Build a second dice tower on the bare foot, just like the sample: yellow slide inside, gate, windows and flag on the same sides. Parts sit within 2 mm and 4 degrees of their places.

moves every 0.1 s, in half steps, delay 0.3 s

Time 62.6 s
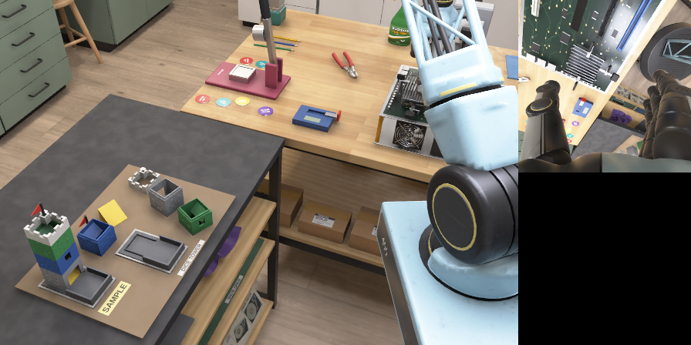C542 R607680552500600500503500400153t500408676i530590678m500590678r470590678e555550469

hold
R496494498500498500500t500503500i500497500m500497500r500497500
R489484495500496500500t500507500i500493500m500493500r500493500
R466472485500488500500t500510500i500490500m500490500r500490500
R436464473500478500500t500510499i500490499m500490499r500490499
R408470463499470503500t500509499i500490499m500490499r500490499
R394484458499464503500t500507500i500490500m500490500r500490500
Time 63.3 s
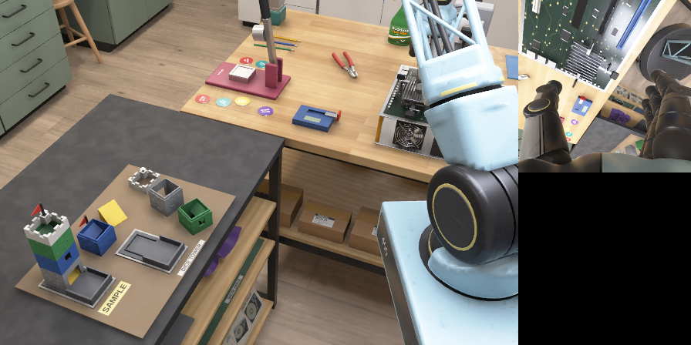C542 R605678552500600500506500400149t500413677i530584679m500584679r470584679e554548468

R388496455498462501500t500507500i500490500m500490500r500490500
R382500454497460502500t500507500i500489500m500489500r500489500
R382500454497460502500t500507500i500489500m500489500r500489500
R384500453498460504500t500508499i500489500m500489500r500489500e479474454
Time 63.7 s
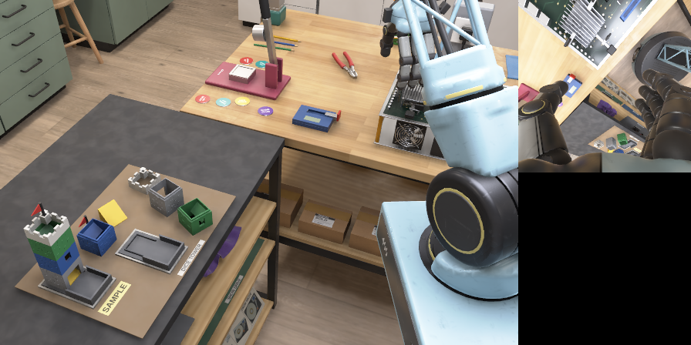C542 R586673543499600500529501404125t500423676i530571678m500571678r470571678e548540457

R384500453499460503500t500508499i500495500m500495500r500495500e480474456
R385500455498462501500t500509499i500496500m500496500r500496500e478480460
R384500453497462502500t500509500e474486462
R382500454497460502500t500504501i500494500m500494500r500494500e474490465
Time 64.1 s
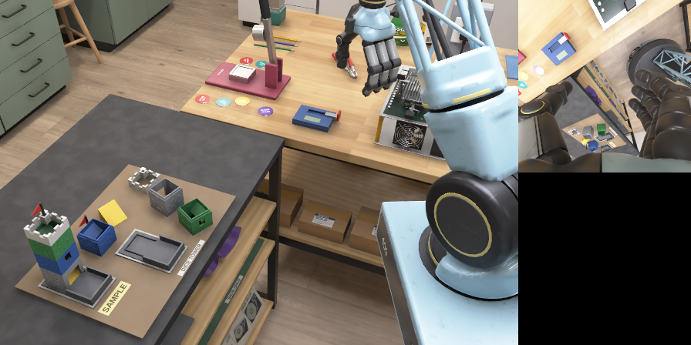C542 R560673533497600498556500417103t500432676i530558678m500558678r470558678e542534446

R384498453497460502500t500499500i500499500m500499500r500499500
R385500455497460502500t500501500
R382500454497460502500t500504500i500499500m500499500r500499500
R382500454497460502500t500504500i500501500m500501500r500501500
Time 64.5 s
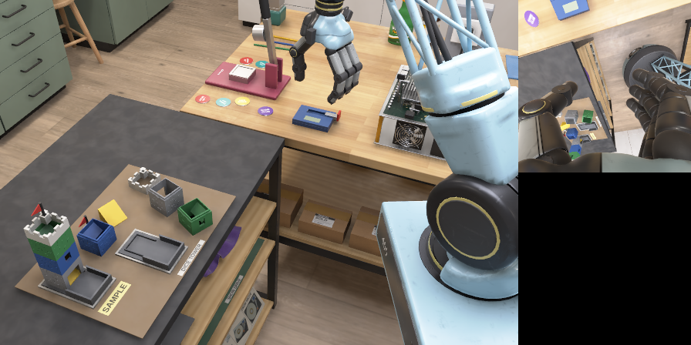C542 R535673523498600496578500438092t500439676i530554678m500554678r470554678e536530438

R384500453497460502500
R384500453497462502500
R385500455498462501500
R384500453498460501500e471508486
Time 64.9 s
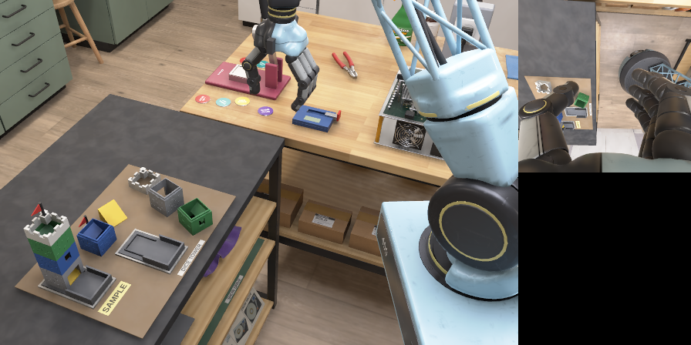C542 R510673513498600493593499464090t500442676i530554678m500554678r470554678e529529431

R382500454497460502500
R385500455497460502500
R385500455498460501500
R381500452498462501500
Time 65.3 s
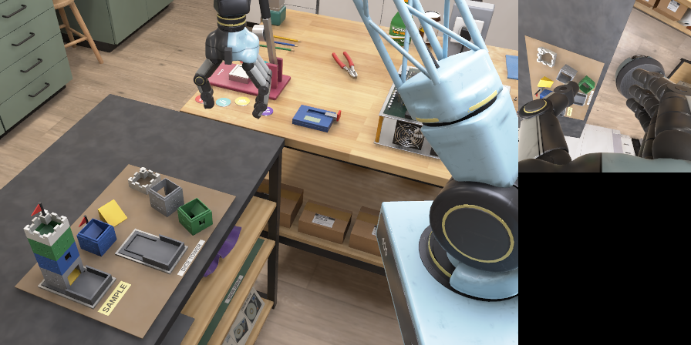C542 R484673502500600492600499493090t500442676i530555678m500555678r470555678e522531427

R381500452497462499500
R385500455497460499500
R384500453497460502500
R384500453498460501500
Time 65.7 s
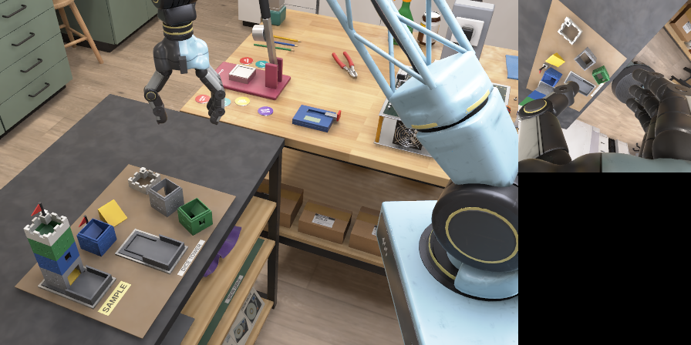C542 R459673492503599490597499523090t500442676i530555678m500555678r470555678e513535424

R382500454497460499500e453544498
R382502454497462499500
R393502459498464501500
R405500460498468501500
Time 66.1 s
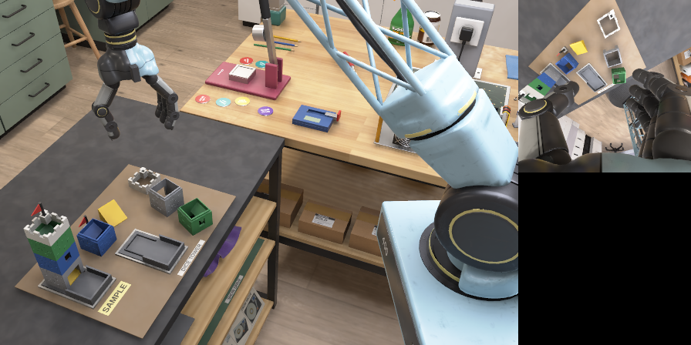C542 R434673482507599490586499551090t500442676i530555678m500555678r470555678e502543421

R431500469498478501500
R461500485498488501500
R485500496500494500500
hold
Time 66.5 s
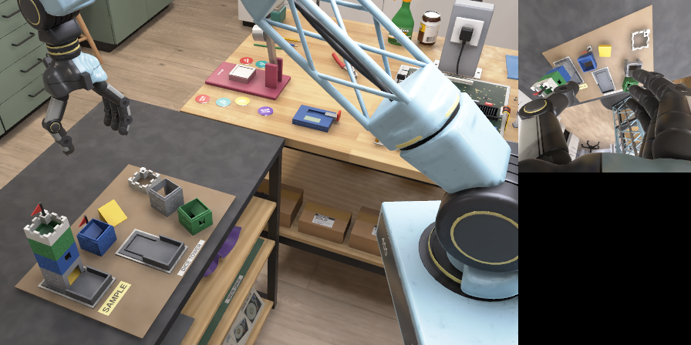C542 R412673473510599490570499572090t500442676i530555678m500555678r470555678e492554420

hold
hold
hold
hold
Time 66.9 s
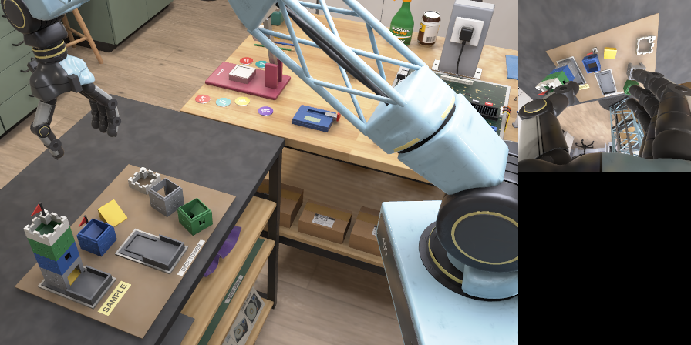C542 R409674472511599491567499574090t500442676i530555678m500555678r470555678e489557420

Rt500502500i500498500m500498500r500498500
R501506502t500505500i500494500m500494500r500494500
R502522503t500509500i500491500m500491500r500491500
R503544508497502499500t500511500i500489500m500489500r500489500
R504570509t500512500i500489500m500489500r500489500
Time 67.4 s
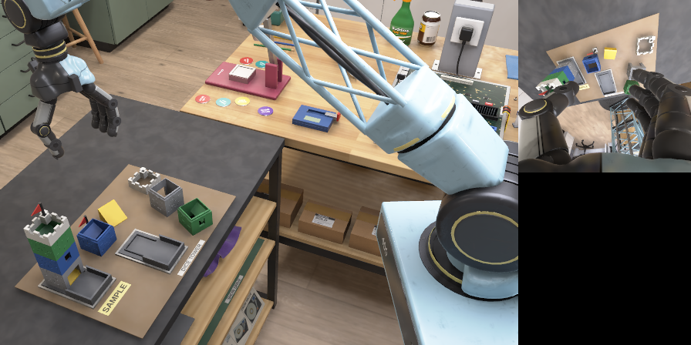C542 R409674472511599491567499574090t500442676i530555678m500555678r470555678e489557420

R505590511499500498500t500502500i500499500m500499500r500499500
R504598509499500498500t500504500i500498500m500498500r500498500
R504600509499502498500t500501500i500499500m500499500r500499500
R505600511499502498500t500505500i500495500m500495500r500495500e480560528
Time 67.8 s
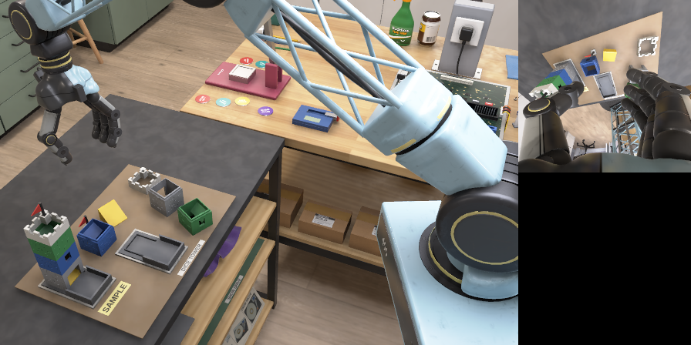C542 R409683473511599489568500574068t500453676i530543678m500543678r470543678e487562422

R505598511499502498500t500505500i500495500m500495500r500495500
R505590511t500505499i500498500m500498500r500498500
R503576508500500500500t500511498i500495499m500495499r500495499
R502548503t500501500i500499500m500499500r500499500
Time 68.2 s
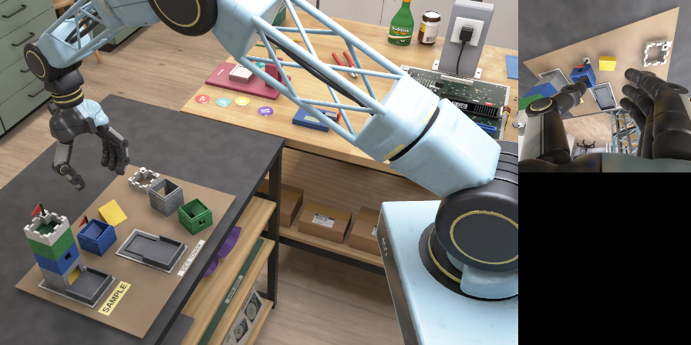C542 R410704476513598488568500573063t500456676i530541678m500541678r470541678e481574427

R501524502
R501506502t500497501
hold
R500500500
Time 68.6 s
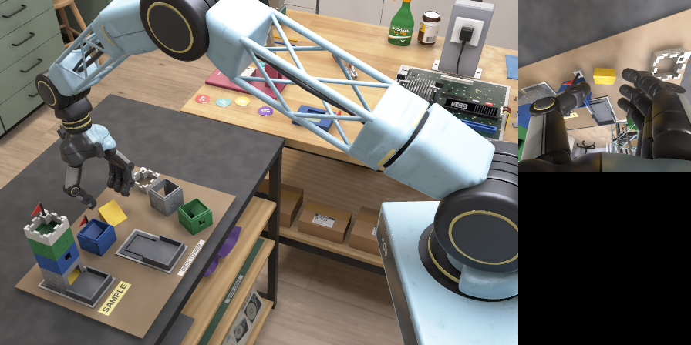C542 R411721477514598487568499573050t500463675i530537678m500537678r470537678e478585431

hold
hold
R500508500
R502518499
R502528499
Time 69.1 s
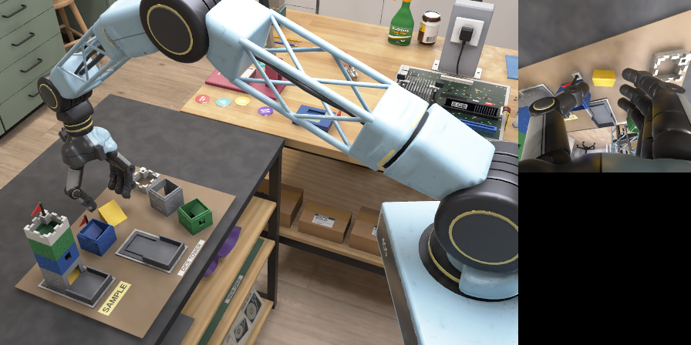C542 R411722477514598488568500573054t500461676i530537678m500537678r470537678e478586431

R499530498t500502500i500498500m500498500r500498500
R499526498t500505500i500495500m500495500r500495500
R500520500t500505500
R500512500t500505500i500495500m500495500r500495500
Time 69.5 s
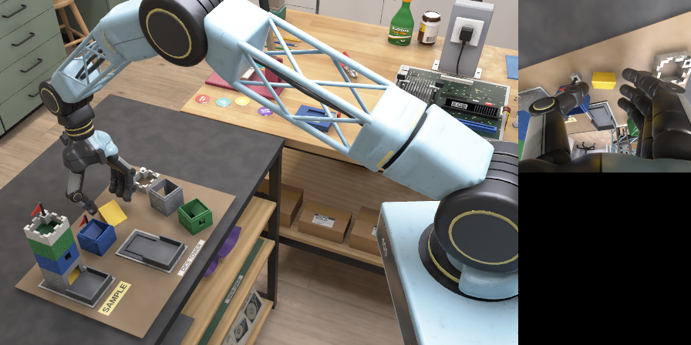C542 R411725477514598488568500573054t500461676i530537678m500537678r470537678e477588431

R500508500t500505500i500495500m500495500r500495500
Rt500501500i500501500m500499500r500501500
Rt500504499i500499500m500498500r500499500
Rt500509498i500498499m500495499r500498499
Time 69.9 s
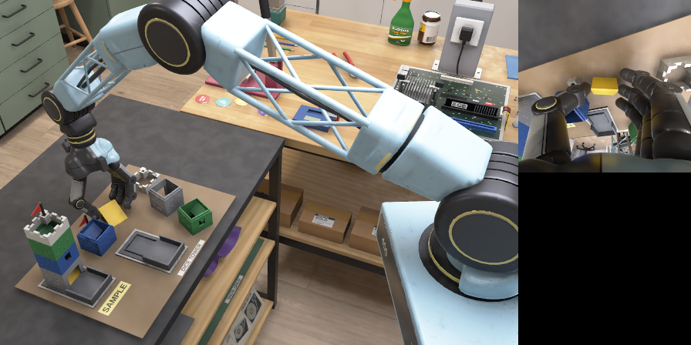C542 R411730477514598488568500573045t500465676i530533678m500533678r470533678e476591432

Rt500512497i500495499m500493499r500495499
Rt500510497m500493498
R500494500t500511497i500495499m500490498r500495499
R502482499m500488497
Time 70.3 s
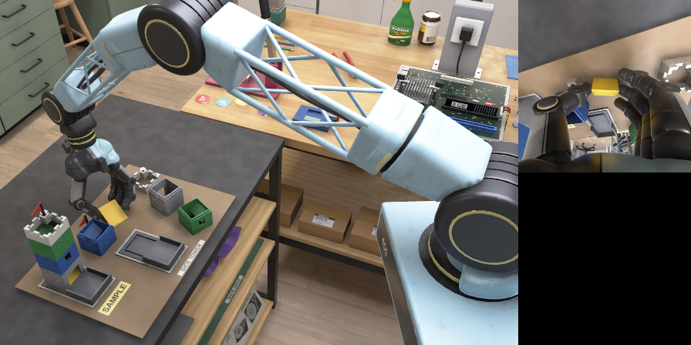C542 R411730477514598488568500573042t500468676i530530678m500533678r470530678e476592432

R509458489500496500500t500509498
R520436472501490497500m500487497
R538428445504478495500
R556438422507468496500
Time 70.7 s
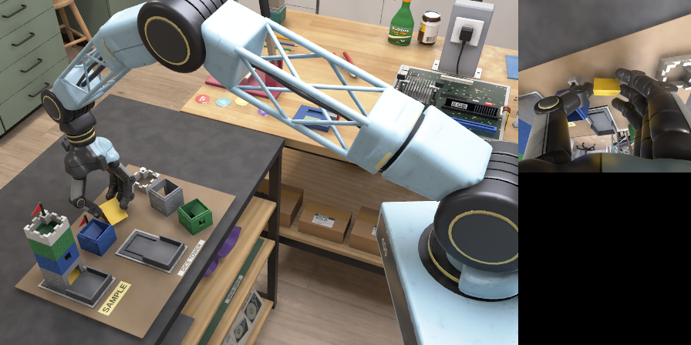C542 R411728477514598488568500573042t500470675i530525677m500535679r470525677e476590432

R565470410508464494500t500507498m500488497
R564506413508464494500m500488498e509442441
R547540434506474494500t500506499
R529554461502484496500i500500501r500500501
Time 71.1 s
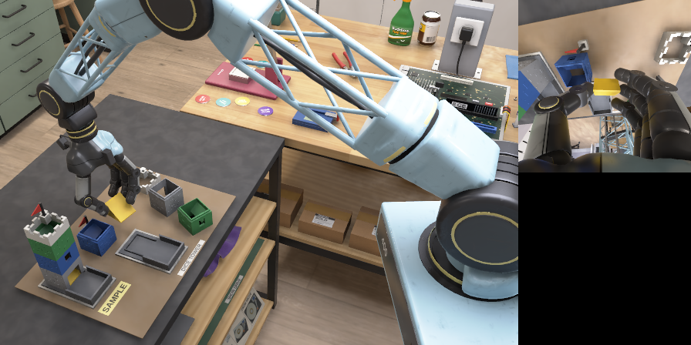C542 R421714464517598494554496584042t500470675i530524676m500535679r470524676e480572422

R513546484501492497500
R504528492i500501500m500489497r500501500
R502512499t500506499i500501500m500491498r500501500
Rt500504499i500502500m500492498r500502500
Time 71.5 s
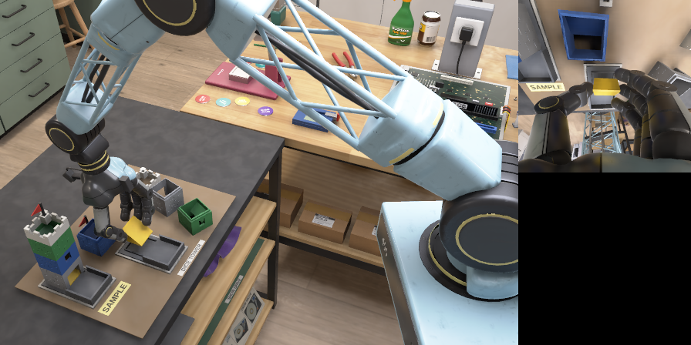C542 R430722453520598501538491592042t500469676i530525677m500534679r470525677e480566413

hold
hold
Rt500505499m500490498
R501504497503500498500t500506498
